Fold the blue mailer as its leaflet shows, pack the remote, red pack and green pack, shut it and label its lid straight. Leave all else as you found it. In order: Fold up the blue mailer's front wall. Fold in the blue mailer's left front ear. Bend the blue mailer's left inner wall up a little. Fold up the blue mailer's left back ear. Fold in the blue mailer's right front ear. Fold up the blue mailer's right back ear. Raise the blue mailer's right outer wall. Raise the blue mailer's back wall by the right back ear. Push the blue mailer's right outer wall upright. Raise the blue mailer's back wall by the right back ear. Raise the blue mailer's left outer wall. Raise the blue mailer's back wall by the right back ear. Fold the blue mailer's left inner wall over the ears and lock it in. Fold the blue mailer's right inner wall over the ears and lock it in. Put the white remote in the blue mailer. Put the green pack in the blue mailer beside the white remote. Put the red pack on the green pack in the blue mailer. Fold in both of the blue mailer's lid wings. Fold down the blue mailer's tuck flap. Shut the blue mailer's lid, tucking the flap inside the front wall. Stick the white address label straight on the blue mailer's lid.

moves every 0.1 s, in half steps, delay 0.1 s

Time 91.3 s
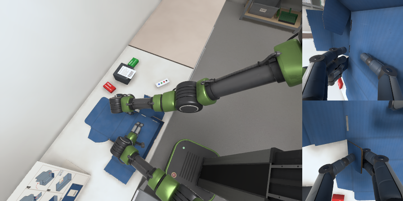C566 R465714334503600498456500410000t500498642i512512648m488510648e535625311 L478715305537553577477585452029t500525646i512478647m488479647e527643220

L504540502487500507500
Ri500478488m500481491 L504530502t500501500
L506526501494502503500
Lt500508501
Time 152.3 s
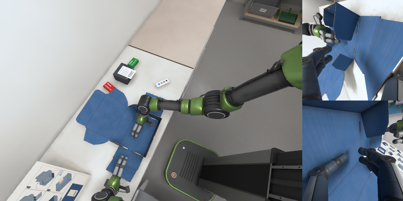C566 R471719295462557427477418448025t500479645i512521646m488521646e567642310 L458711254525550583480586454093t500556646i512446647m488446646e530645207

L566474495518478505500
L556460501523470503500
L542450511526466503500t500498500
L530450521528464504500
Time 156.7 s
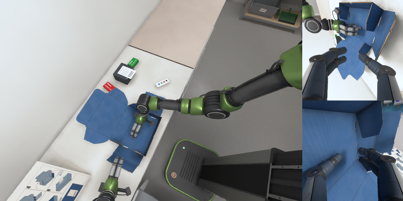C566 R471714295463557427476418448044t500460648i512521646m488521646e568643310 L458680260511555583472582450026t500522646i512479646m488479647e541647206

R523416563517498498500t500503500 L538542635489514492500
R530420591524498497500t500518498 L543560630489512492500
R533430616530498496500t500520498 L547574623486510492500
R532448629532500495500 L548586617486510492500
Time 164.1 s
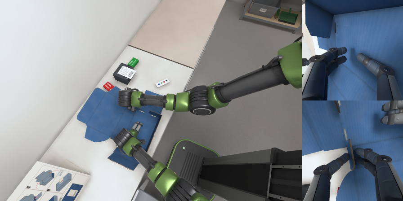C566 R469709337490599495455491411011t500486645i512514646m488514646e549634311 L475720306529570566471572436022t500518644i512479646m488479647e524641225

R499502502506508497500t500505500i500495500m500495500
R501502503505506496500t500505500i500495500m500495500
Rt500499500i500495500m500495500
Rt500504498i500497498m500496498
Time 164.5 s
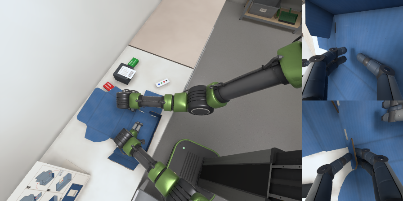C566 R469709338492600499451495413001t500491646i512509647m488509647e547633311 L475720306529570566471572436022t500518644i512479646m488479647e524641225

Rt500513493i500491495m500491495
Rt500521488i500487493m500486492
Rt500521488i500486493m500484492
Rt500520489i500485493
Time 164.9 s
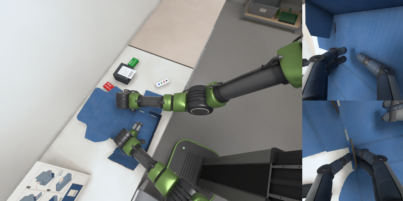C566 R469709338493600499451496413000t500493644i512507646m488507646e547633311 L475720306529570566471572436022t500518644i512479646m488479647e524641225

hold
Rt500519490
hold
R498498499
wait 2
R515500494501504510500
R529504488503506520500
R544508483503506529500
R549514481502506530500
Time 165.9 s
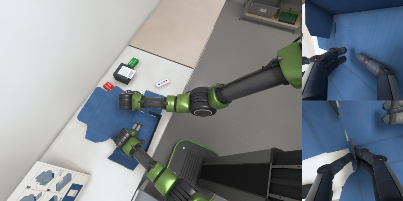C566 R471710337487599500449494414000t500493644i512507646m488507646e551635310 L475720306529570566471572436021t500518644i512479646m488479647e524641225

R549522481501506532500
R548528483499504531500
R544534483498504529500
R540536485497502526500
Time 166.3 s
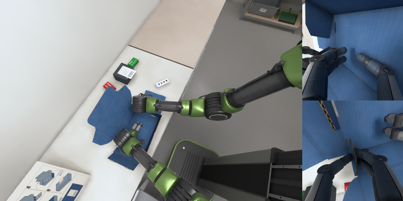C566 R477712334470595502449485415000t500494644i512508646m488508646e567642308 L475720306528570566471572436022t500518644i512479646m488479647e524641225

R529530488497502519500
hold
hold
hold
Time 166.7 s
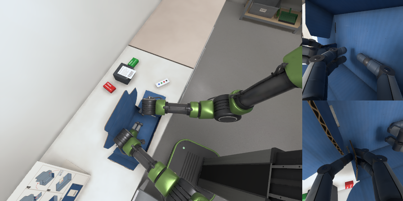C566 R481716333460592501450479416000t500494644i512508647m488508646e578645306 L475720306528570566471572436022t500518644i512479646m488479647e524641225

Rt500517491i500484491m500483491
hold
L503520495t500521504
R503508499 L502514496t500505502i500502499m500503499
R500510500 L501502498t500498500i500505498m500506498
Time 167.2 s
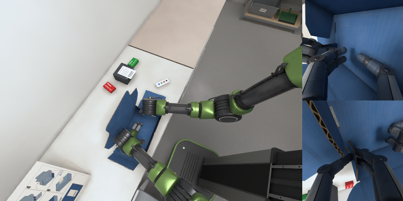C566 R481716333460592501450479416000t500494644i512508646m488508646e578645306 L475720306528570566471571436021t500517643i512479646m488479647e524641225

R500510500 L501482498t500496499i500508498m500508498
L500458496501500498500
L499432486503498499500t500507503i500498502m500497502
L496416470503496499500t500508503m500495502
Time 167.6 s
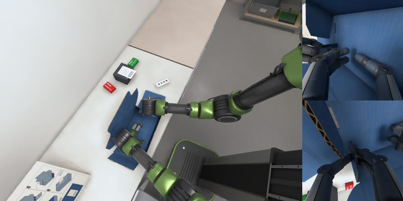C566 R481717333460592501450479416000t500494643i512508646m488508646e578645306 L475719306529570565472571436010t500513642i512485645m488486645e525642225

L486410447505492498500
L473408424505488498500t500502501
L464412403508486498500
L460416389510484499500
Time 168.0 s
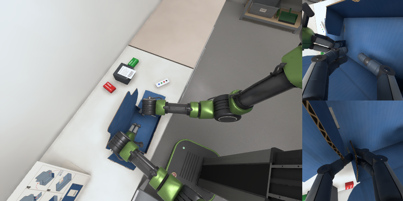C566 R481717333460592501450479416000t500494643i512508646m488508646e578645306 L473705299527568568474573436022t500520645i512482647m488482647e529644219

Rt500516493i500482491 L460422381510482499500
L460428376510482499500
L459438371509482500500
L460448369511482501500
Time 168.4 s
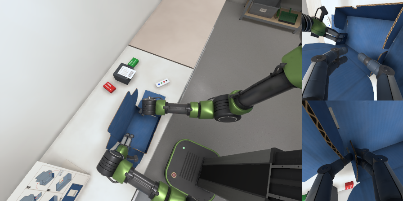C566 R481717333460592501450479416000t500494644i512508646m488508646e578645306 L466693281520565573481576438022t500520646i512481647m488481647e534646211

L460464364511482501500
L463482362513480500500
L468510362515480501500
L473540369519482503500
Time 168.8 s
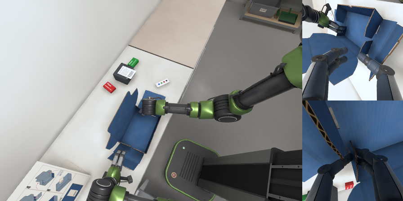C566 R481717333460592501450479416000t500494644i512508646m488508646e578645306 L459686260513560579487580441022t500520646i512481647m488481647e538646207

L484574391522484505500
L494600419524484506500
L510616460526486507500
L524618497526490507500
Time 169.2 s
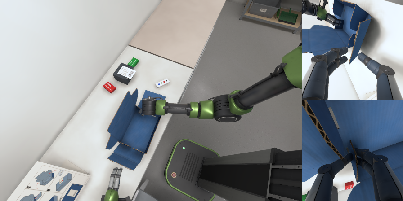C566 R481717333460592501450479416000t500494644i512508646m488508646e578645306 L455697241503549587490587452022t500520646i512481647m488481647e541647204

L534606525523492508500
L535588540519494508500
L528558533512496507500
hold
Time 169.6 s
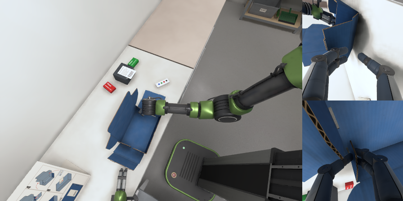C566 R481717333460592501450479416000t500494644i512508646m488508646e578645306 L459713244498537593489592463022t500520646i512481647m488481647e544647204

hold
L504502502500498500500
L502500501
hold
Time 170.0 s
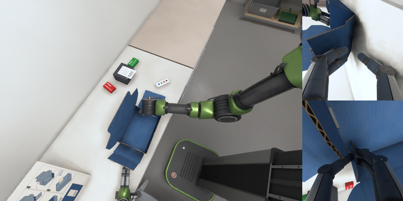C566 R481717333460592501450479416000t500494644i512508646m488508646e578645306 L461715246497536593488593464022t500520646i512481647m488481647e544647204

Rt500515493i500481490 L503498504
L507488517504500502500
L514478533507498504500
L521466545507498504500
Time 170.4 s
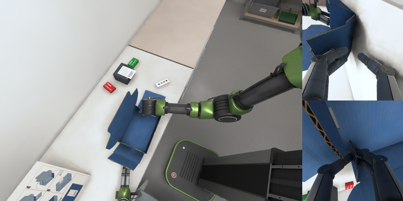C566 R481717333460592501450479416000t500494644i512508646m488508646e578645306 L461715247496535593488593464022t500520646i512481647m488481647e545647204

L524460552
L526458557
L527462560499500502500i500499500
L527468563494502503500
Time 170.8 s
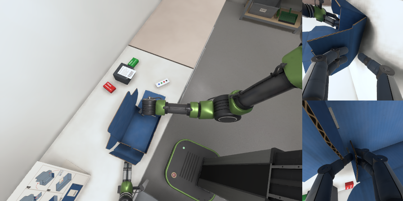C566 R481717333460592501450479416000t500494644i512508646m488508646e578645306 L464709254495533594487593467022t500520646i512482647m488481647e550647204

L528476565488502505500
L528486565483504507500
L527494560479506509500
L520498543483506507500i500499500
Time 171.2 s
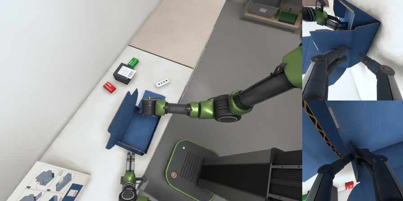C566 R481717333460592501450479416000t500494644i512508646m488508646e578645306 L468705264495538592485591462022t500520646i512481646m488481647e555646203

Li500499500
L505500512
Rt500515493i500480489
Li500497502
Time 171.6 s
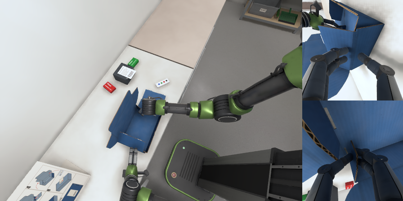C566 R481717333460592501450479416000t500494644i512509647m488507646e578645306 L470705269497544590481588456021t500520646i512482645m488481647e556646202

hold
L503502504497500501500i500496503
L504502509486500504500
L506504515476500507500i500496502
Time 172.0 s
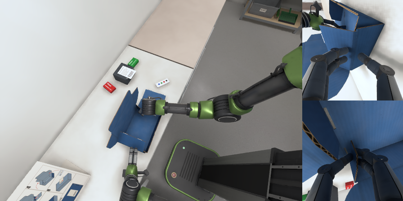C566 R481717333460592501450479416000t500494644i512509647m488507645e578645306 L470705269497544589481588456021t500520646i512482646m488481647e556646202

L509504521467502511500i500496502
Rt500514493i500478488 L510504524461502513500
L512504525458502514500
L510506524456500515500
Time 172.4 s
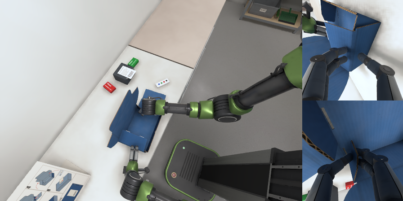C566 R481717333460592501449479416000t500494644i512509647m488507645e578645306 L471706271495557582477579444023t500520646i512478647m488481647e556646201

L509508521455500516500i500501500
L508512518456500517500i500504499
L508518515456500517500i500505500
L506518515458500518500i500506500
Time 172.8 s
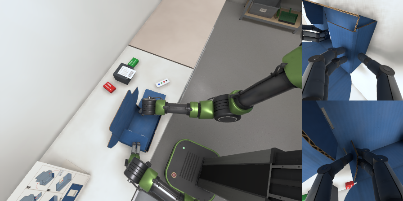C566 R481717333460592501450479416000t500494644i512509647m488507645e578645306 L472706274490573567471562428025t500520646i512476647m488481647e553646201

L506518510468500512500i500509499
R504508497 Li500511499
Li500512499
Li500513499
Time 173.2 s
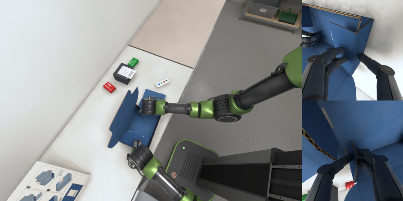C566 R481716333460592501450479416000t500494644i512509646m488507645e578645306 L472706276485582555467548419025t500520646i512474647m488481647e550647202

L504522497493500501500i500514499
Rt500514494i500478487m500485493 Li500515499
Li500516498
Li500517498
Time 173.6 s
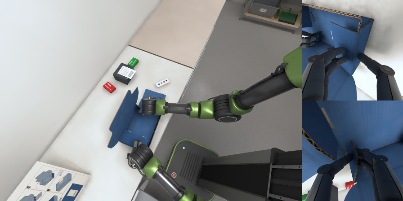C566 R481716333460592501450479416000t500494644i512509646m488507645e578645306 L472706276484582554466547419025t500520646i512475647m488481647e550647202

Li500518497
Li500518497
L502522496i500519497
R501506498 L501514498i500520497
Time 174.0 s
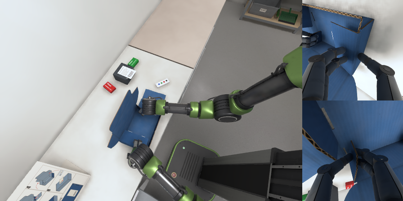C566 R481716333460592501450479416000t500493644i512509646m488506645e578645306 L472706276485582554466547419025t500520646i512476647m488481647e550647202

R501502498 L500508500i500521496
R498500499 L500506500
R496498500 Li500521495
R496498500 Li500519494
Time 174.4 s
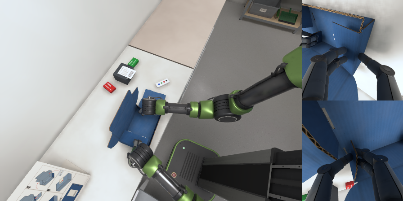C566 R481716333460592501450479416000t500493644i512509646m488507646e578645306 L472706276485583554466547418024t500521646i512479648m488481647e550647202

Li500518494
L502512496
L502516496496498500500t500497499i500516494
L502520496i500515493
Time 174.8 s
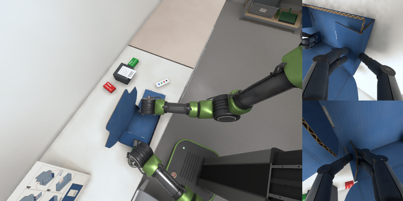C566 R480716333460592501450479416000t500493644i512508646m488507646e577645306 L472706276484583553467546418023t500522646i512482648m488481647e550647202

L504522497496498500500t500497499
L504518497497498501500t500496499i500511495
Li500510496
Li500509496
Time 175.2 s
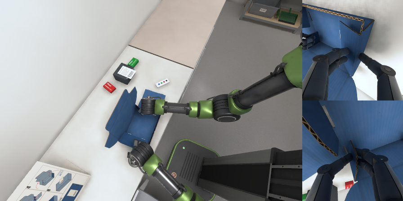C566 R480716333460592501450479416000t500493644i512508646m488507646e577645306 L472707276483584551467545417021t500521645i512485645m488481647e549647203

Li500509497
Li500508498
Lt500496500i500508498
L504514497496502500500i500507499
L504520500485502503500i500507499
L505528503469502506500i500506499
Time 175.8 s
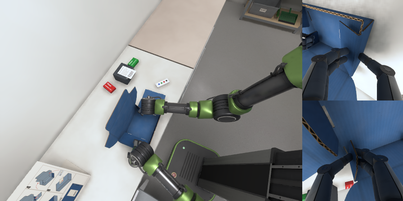C566 R480716333460592501450479416000t500493644i512508646m488507646e577645306 L472708276483584551467544416021t500520646i512484645m488481647e549647203

L507534504457502508500i500506499
L507542504451502510500i500508499
L507550504448502508500t500496499
L508558502449502506500i500515498
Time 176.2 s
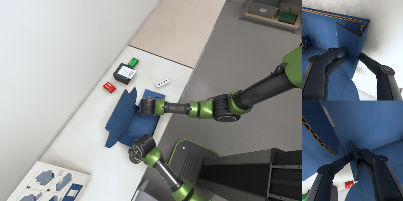C566 R480716333460592501450479416000t500493644i512508646m488507646e577645306 L472709277480591537465529411026t500521646i512475647m488481647e545647207

L506558497457502504500i500508499m500503499
L507556492t500490497m500508498
Li500510499m500508499
hold
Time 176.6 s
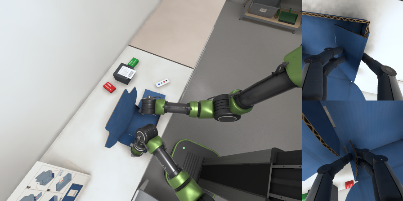C566 R480716334460592501450479416000t500493644i512508646m488507646e577645307 L473711279476595520464511407035t500525647i512470646m488477646e541646214

Li500510500
hold
L504550484488500498500
L500534484498500495500
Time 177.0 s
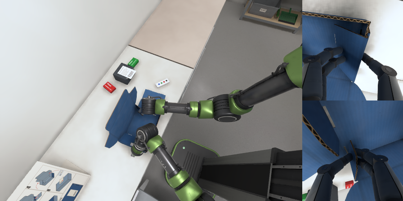C566 R480716333460592501450479416000t500493644i512508646m488507646e577645307 L473711279476595520464510407035t500525646i512470645m488477645e541646214

L495514484510500490500
L493506483520500488500
R499502497 L495502484526500489500
L496498486531500489500
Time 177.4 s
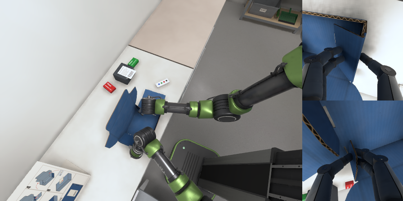C566 R480716333460592501450479416000t500493644i512508646m488507646e577645306 L472711277480594528465520409034t500522646i512469647m488474647e542647211

L498494487533500490500
L499492488535498490500
L500492491537498490500i500506499
L500492491541498488500
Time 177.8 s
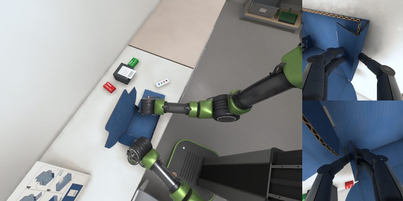C566 R480716333461592501450479416000t500493644i512508646m488507646e577645306 L472710276486588545467538414026t500520645i512475647m488479647e546647206

L499494490543500484500
L497494489545500484500
L497494489548500483500
L497496489548500483500
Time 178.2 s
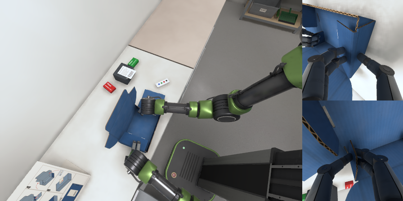C566 R480716333461592501450479416000t500493644i512508646m488507646e577645306 L471708275492577564471560425023t500518645i512476646m488481647e550647203

L497496489545500484500
L499496493534498487500
hold
Rt500514494m500484491
